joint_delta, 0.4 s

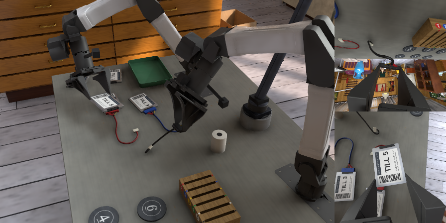R joints -12 33 79 76 54 60, 445 -247 926, 1 60 -80, 96 21 17, 69. L joints 63 7 102 52 133 46, 299 33 949, 71 9 -69, 7 98 20, 45. Camera 660 650 1534, -36 -71 -61, -89 46 -1

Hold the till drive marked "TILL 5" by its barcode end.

R601467512484482485490 L484420588392458281490
